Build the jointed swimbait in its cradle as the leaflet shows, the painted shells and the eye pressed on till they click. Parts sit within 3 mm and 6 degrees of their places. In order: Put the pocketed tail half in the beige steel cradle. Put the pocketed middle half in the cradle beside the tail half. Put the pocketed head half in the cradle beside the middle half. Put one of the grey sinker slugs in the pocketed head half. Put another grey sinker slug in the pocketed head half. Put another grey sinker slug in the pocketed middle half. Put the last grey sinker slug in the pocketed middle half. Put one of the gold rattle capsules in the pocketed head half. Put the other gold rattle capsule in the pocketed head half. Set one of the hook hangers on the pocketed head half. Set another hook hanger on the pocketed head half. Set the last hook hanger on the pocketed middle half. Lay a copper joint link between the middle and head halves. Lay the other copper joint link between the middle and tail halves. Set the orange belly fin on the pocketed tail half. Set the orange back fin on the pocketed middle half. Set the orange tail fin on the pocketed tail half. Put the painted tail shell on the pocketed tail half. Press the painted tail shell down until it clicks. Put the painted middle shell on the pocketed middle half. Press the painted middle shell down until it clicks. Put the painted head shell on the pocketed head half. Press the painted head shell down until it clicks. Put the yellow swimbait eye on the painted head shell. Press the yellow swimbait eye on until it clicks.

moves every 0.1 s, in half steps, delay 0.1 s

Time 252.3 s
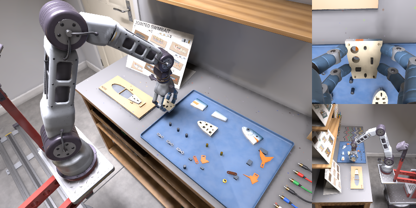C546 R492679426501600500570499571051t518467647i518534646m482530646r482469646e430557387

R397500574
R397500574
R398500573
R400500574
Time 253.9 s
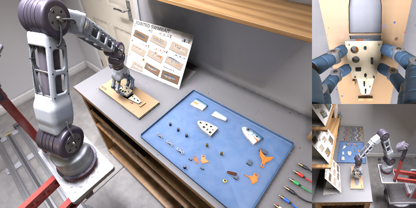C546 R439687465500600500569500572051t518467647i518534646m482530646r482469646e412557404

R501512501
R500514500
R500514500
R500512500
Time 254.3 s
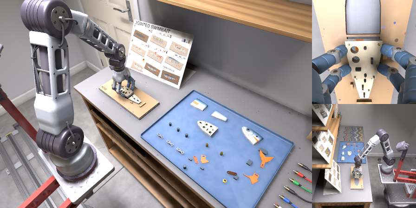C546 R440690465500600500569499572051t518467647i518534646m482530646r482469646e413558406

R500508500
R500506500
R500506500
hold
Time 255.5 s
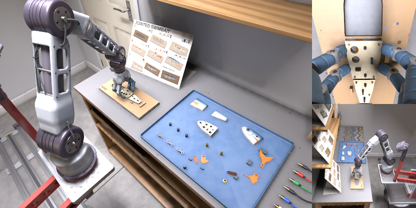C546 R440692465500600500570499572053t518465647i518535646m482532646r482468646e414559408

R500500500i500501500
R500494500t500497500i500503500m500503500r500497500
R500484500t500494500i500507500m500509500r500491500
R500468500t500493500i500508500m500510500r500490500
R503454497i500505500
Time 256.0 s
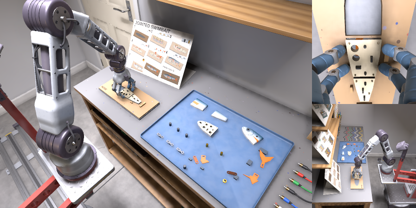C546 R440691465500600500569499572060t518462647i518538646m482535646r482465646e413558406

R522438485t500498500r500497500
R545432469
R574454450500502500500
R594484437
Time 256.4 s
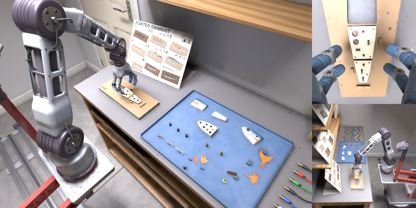C546 R443681463500600501569499572069t518457647i518543646m482542646r482458646e411555397

R604500430
R606502429
R607504428497500500500
R606504426
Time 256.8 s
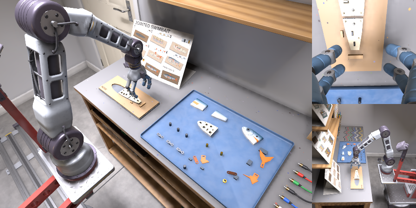C546 R466677448500600501570499571069t518457647i518543646m482542646r482458646e418554392

R607504428
R606506429499502499500
R606506429
R607504428
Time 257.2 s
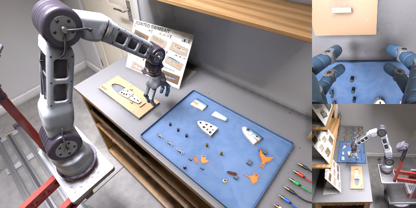C546 R489677432499600500570500571069t518457647i518543646m482542646r482458646e428556389

R607504428
R606504429
R606504429
R606504429
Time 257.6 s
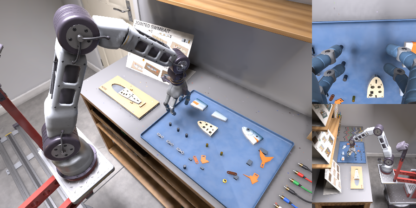C546 R509678418499600500571500571069t518457647i518543646m482542646r482458646e441561385

R604504430
R599508433499502499500
R580522445
R561536460
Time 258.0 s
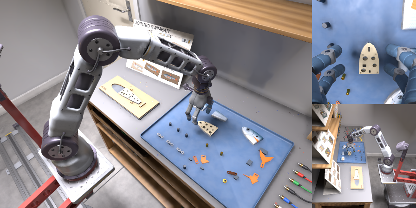C546 R534679401499600500571500570069t518457647i518543646m482542646r482458646e456569381

R535542479
R513538491
R501522499
hold
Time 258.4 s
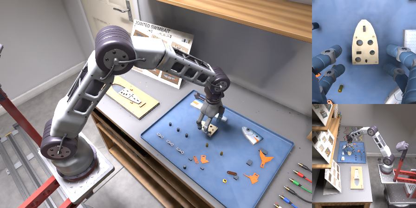C546 R543687396500600500571500570069t518457647i518543646m482542646r482458646e464575379

hold
hold
R501516501
R503530503
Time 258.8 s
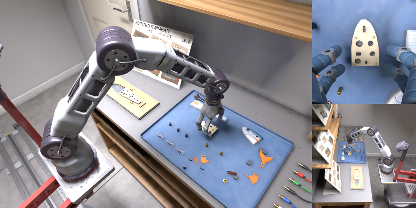C546 R543688395500600500571500570069t518457647i518543646m482542646r482458646e464575379

R503532503500498500500
R501522501
R500514500
hold
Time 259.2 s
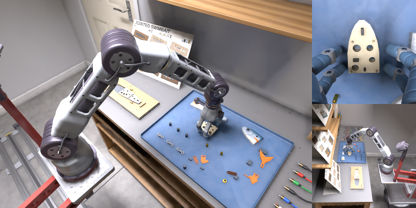C546 R543694396500600500571500571069t518457647i518543646m482542646r482458646e467578380

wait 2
Rt500504500i500496500m500496500r500504500
Rt500505500i500495500m500495500r500505500
Rt500505500i500495500m500495500r500505500
Rt500505500i500495500m500495500r500505500
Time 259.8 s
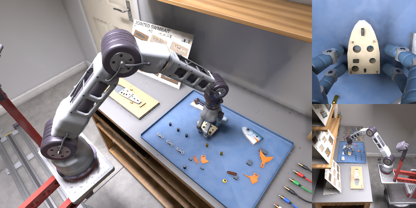C546 R543695396500600500571500571062t518461647i518539646m482539646r482461646e467578380

Rt500505500i500495500m500495500r500505500
Rt500505500i500495500m500495500r500505500
Rt500505500i500495500m500495500r500505500
Rt500505500i500495500m500501500r500499500
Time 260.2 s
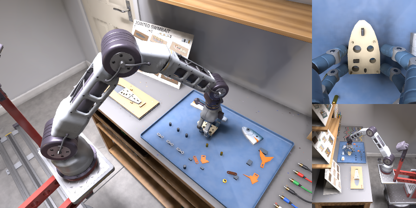C546 R543695396500600500571500571051t518467647i518534646m482535646r482465646e467578380

Rt500505500i500495500m500501500r500499500
Rt500501500i500499500m500498500r500502500
Rt500505499i500492499m500490499r500509499
Rt500510497i500486497m500483497r500516497
Rt500513496i500482495m500481496r500518496
Rt500512497
hold
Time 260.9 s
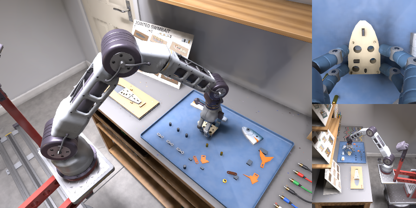C546 R543695396500600500571500571044t519470646i518531646m482534646r482466646e467578380

hold
R500478500i500484496
R497454503
R478432515
R456428530
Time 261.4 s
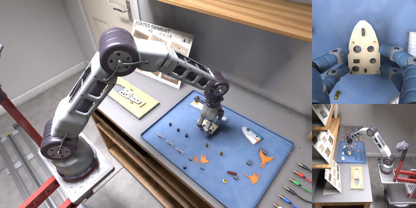C546 R543690396500600500571500571044t519470646i518531646m482534646r482466646e465576380

R429448550
R407480567
R395496575501500501500
R394498574
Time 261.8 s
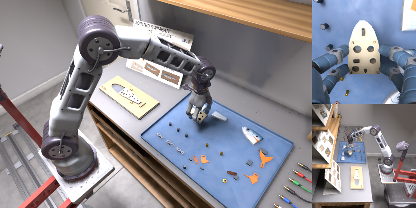C546 R529680406501600500571500571044t519470646i518531646m482534646r482466646e452567383

R394498574
R394500574
R394500574
R395500575
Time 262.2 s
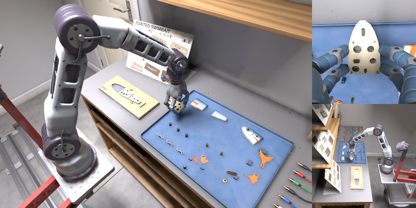C546 R506679422500600500571500571044t519470646i518531646m482534646r482466646e438560387

R394498574
R394500574
R394500574
R395500575
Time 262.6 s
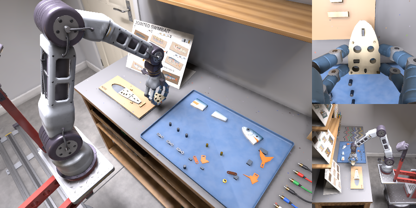C546 R483679438501600500571500571044t519470646i518531646m482534646r482466646e426556391

R395498575
R395500575
R395498575
R395500575
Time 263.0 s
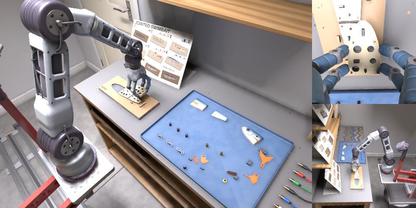C546 R460679454500600500571500571044t519470646i518531646m482534646r482466646e417555396

R395500575
R401502573
R416512562
R433524548
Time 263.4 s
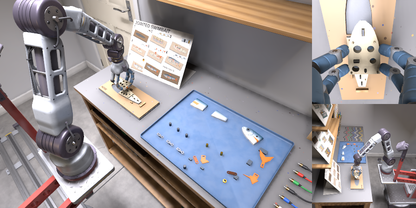C546 R437679470501600500571500571044t519470646i518531646m482534646r482466646e410556403

R461532531
R482534516
R494522505
R499508501
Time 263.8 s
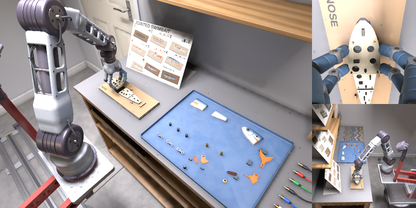C546 R428685477500600500571500571044t519470646i518531646m482534646r482466646e408559410

R501500499
hold
hold
hold
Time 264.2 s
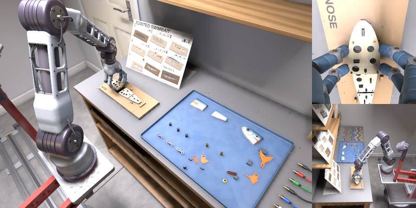C546 R427687477500600500571500571044t519470646i518531646m482534646r482466646e408559411

R500510500
R500518500499500499500
R501520501
R500516500
R501514499
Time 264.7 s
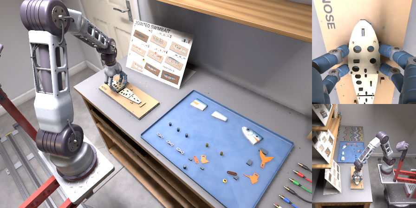C546 R427689477500600500571500571044t519470646i518531646m482534646r482466646e408561413

R500508500
R501506501
R500506500
hold
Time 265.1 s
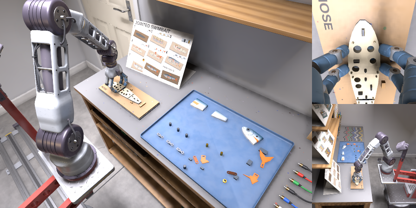C546 R428692477500600500571500571044t519470646i518531646m482534646r482466646e409561414

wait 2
Rt500506499i500492499m500491499r500509499
R500502500t500501500i500499500m500499500r500501500
Rt500499500i500501500m500501500r500499500
R500504500
R500502500t500499500i500501500m500501500r500499500
R500500500i500502500m500501500
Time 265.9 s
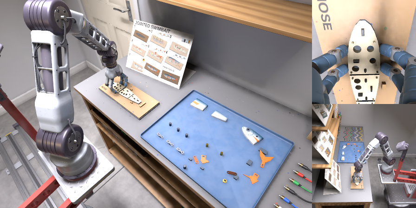C546 R428692477500600500571500571048t519468647i518532646m482535646r482464646e409562414

R500494500t500495500i500506500m500505500r500495500
R500484500t500490500i500511500m500510500r500491500
R500466500i500509500m500508500r500492500
R500456500t500495500m500504500r500497500
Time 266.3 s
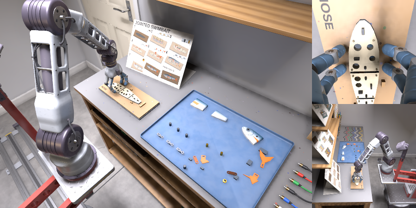C546 R428690477500600500571500571062t519461647i518539646m482542647r482458647e409561413

R500468500m500499500
Rr500502500
hold
Rr500501500
hold
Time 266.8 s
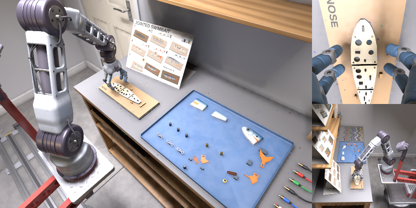C546 R428685477500600500571500571068t519458647i518542646m482543647r482458646e408559410

Rt500495501i500505501m500504501r500495501
Rt500485502i500515502m500515502r500485502
Rt500474501i500525501m500525501r500475501
Rt500477500i500526499m500526499r500474499
Rt500483498i500518498m500518498r500482498
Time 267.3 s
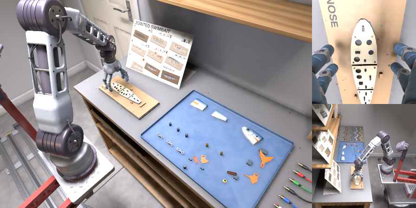C546 R428685477500600500571500571107t519438649i518561648m482561649r482439649e408559410

Rt500492498
hold
hold
R500492500t500505500i500498500m500498500r500501500
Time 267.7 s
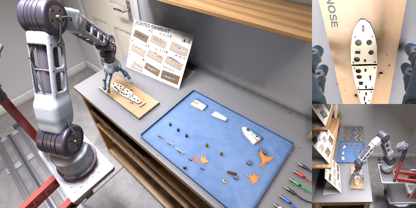C546 R428685477500600500571500571126t519427647i518574647m482574647r482426647e408559410

R501482499t500510500i500495500m500495500r500505500
R506472495t500512500i500492500m500492500r500508500
R512468489t500510500i500490500m500490500r500510500
R523470478499500499500t500507500i500489500m500489500r500510500
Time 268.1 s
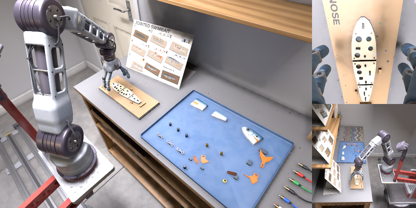C546 R428681477500600500571500571117t519436647i518568647m482569647r482431647e407558407

R534478466497500497500t500505500i500489500m500489500r500511500
R544488456497500497500t500504500i500489500m500490500r500511500
R550498451496500496500t500504500i500489500m500490500r500511500
R551502450494500497500t500505500i500489500m500489500r500510500
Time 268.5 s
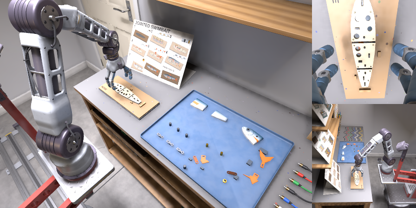C546 R435676470502600499570500571095t519444647i518555647m482556647r482444647e408555401

R551502450494500497500t500506499i500489495m500489497r500511496
R551504450496500496500t500507500i500489491m500489493r500511492
R551504450496500496500t500508499i500489487m500490489r500511488
R551502450496500496500t500509495i500490488m500490486r500510487
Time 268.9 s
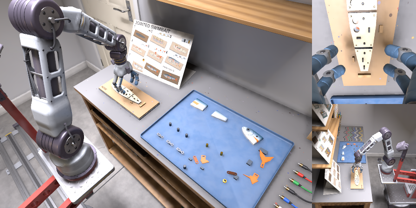C546 R448677458504600495570500571070t519452647i518539641m482540643r482461642e411554397

R551502450496500496500t500509492i500490492m500490490r500510491
R551502450496500496500t500509489i500490496m500490494r500510495
R551504450496500496500t500509489i500490499m500490499r500510499
R551502450496500496500t500509492i500490500m500490500r500510500
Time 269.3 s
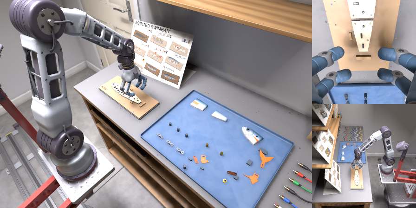C546 R459678447507600493571500571046t519464637i518526631m482528631r482473631e413554393

R551502450496500496500t500508496i500495500m500495500r500505500
R551502450496500496500t500507499i500495500m500494500r500505500
R551504450496500496500t500506500r500504500
R550504451496500496500t500505500i500497500m500496500
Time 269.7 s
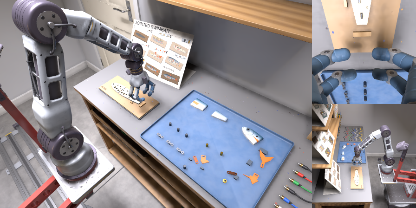C546 R470678435510599490570500571028t519474631i518519631m482519631r482481631e416553389

R550502451496500496500t500506500
R551502450496500496500t500506500
R551502450496500496500t500505500
R551502450496500496500t500501498i500497498m500497498r500504498
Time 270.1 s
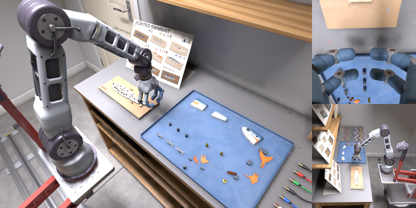C546 R481679425512599488570500571019t519481631i518517631m482517631r482483631e420553387

R551502450496500496500t500501500i500500499m500500499r500500499
R551504450496500496500t500501500i500501500m500501500
R550504451496500496500i500501501m500501501r500498501
R547506454496500496500
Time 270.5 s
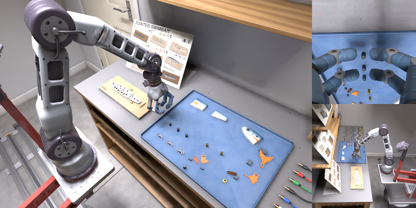C546 R492679414515598486570500571017t519483631i518516630m482516630r482484630e424554385

R541508459
R534518466497500497500
R525526474
R516530482
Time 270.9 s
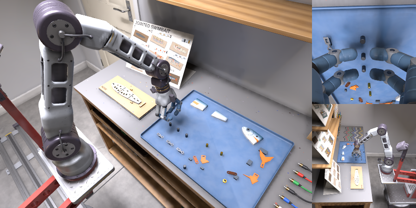C546 R501682405516597484570500571017t519483631i518516631m482516631r482483631e429556383

R509528492499500499500
R504524496
R501520499
hold
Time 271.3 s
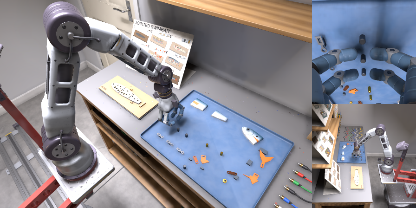C546 R503688403517597483570500571017t519483631i518516631m482516631r482483631e434558385

hold
hold
hold
R497514500
R496528498
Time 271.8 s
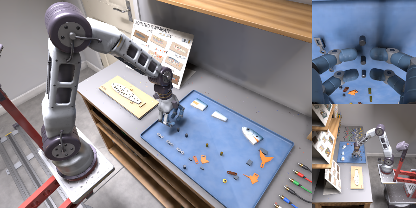C546 R503689403517597483570500571017t519483631i518516631m482516631r482483631e435558385

R497532500
R500526500
R500514500
R499504499
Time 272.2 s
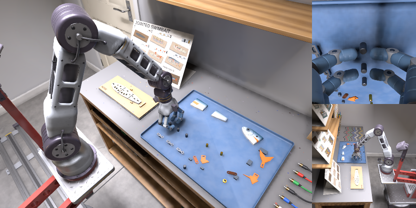C546 R502695403517597483570500571017t519483631i518516631m482516631r482483631e439560387

hold
R500500500
Rt500502500i500498500m500498500r500502500
Rt500505500i500495500m500495500r500505500
Rt500505500m500495500r500505500
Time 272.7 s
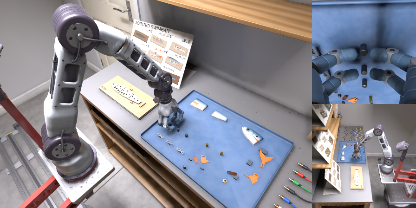C546 R502695403517597483570500571016t519484631i518516631m482516631r482483631e439560387

Rt500504500i500495500m500495500r500505500
Rt500503500i500495500m500495500r500505500
Rt500503500i500495500m500495500r500505500
Rt500499500i500500499m500495500r500505500
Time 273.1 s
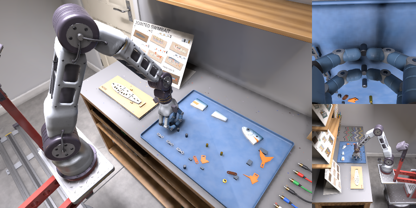C546 R502695403517597483570500571007t519489631i518511631m482511631r482489631e439560387

Rt500500499i500498499m500498500r500503500
Rt500502498i500495497m500498498r500502498
Rt500504497i500494497m500496496r500504496
Ri500493497
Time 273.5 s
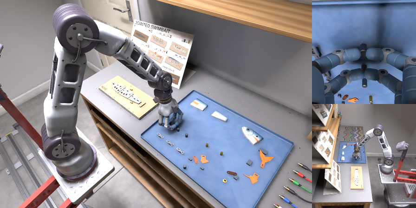C546 R502695403517597483570500571006t519488631i518511631m482507631r482493631e439560387

Rt500505497i500492496m500495497r500505497
Rt500506497i500491496m500494497r500505497
Ri500490495r500506497
Rt500507497m500494497
R500498500
R500482500
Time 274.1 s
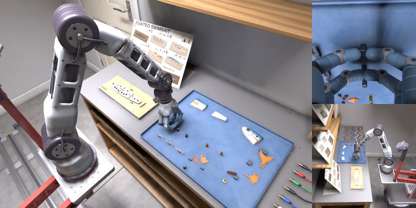C546 R502695403517597483570500571006t519489631i518511631m482506629r482494629e439560387

R497460503
R485436514499500499500
R471426530
R444446555
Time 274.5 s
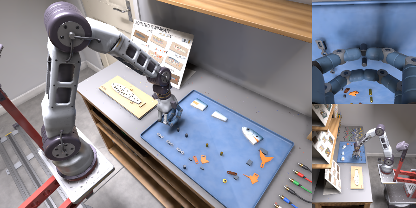C546 R501689404517597483570500571006t519489631i518511631m482506629r482494629e433557385

R422478575
R412496584
R412498584
R410500586
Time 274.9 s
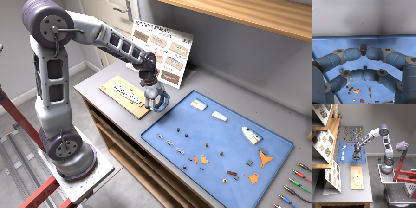C546 R486680419518597482570500571006t519489632i518511631m482506629r482494629e422554387

R412502587
R410502586
R410502586500502500500
R410500586
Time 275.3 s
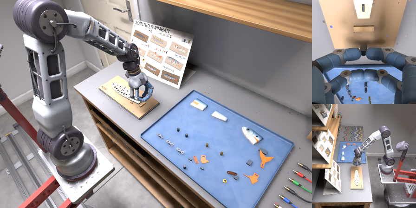C546 R469680435518597482570500571006t519489632i518511631m482506629r482494629e415554393

R412500587
R412500587
R410502586
R412502584
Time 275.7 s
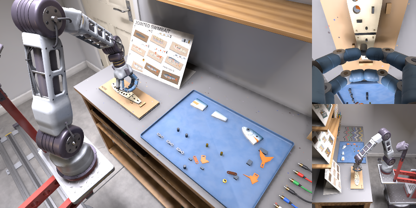C546 R448680456519596482571500570006t519489632i518511631m482506629r482494629e410556402

R418504582
R430516568499498501500
R447528552
R469534531
